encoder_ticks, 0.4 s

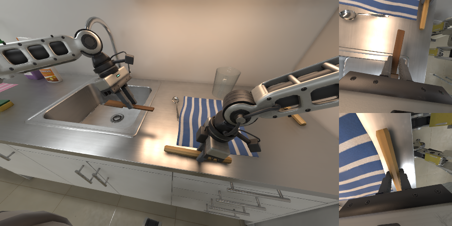R joints 124 19 -130 121 -69 41 -10, 336 -34 926, -1 21 -98, -100 -4 0, 22. L joints 107 66 -99 104 117 -80 -53, 425 242 1023, 0 -40 -91, -100 0 0, 19. Torso joints 395. Base. Camera 122 20 1277, 73 18 -66, 24 -97 0
3463,2268,569,3427,1268,2513,1930,22,3269,2796,918,3228,3382,1138,1445,19,395,0,0,2048

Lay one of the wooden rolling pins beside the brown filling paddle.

3486,2295,600,3424,1310,2559,1900,0,3270,2797,918,3229,3381,1138,1446,0,395,0,0,2048
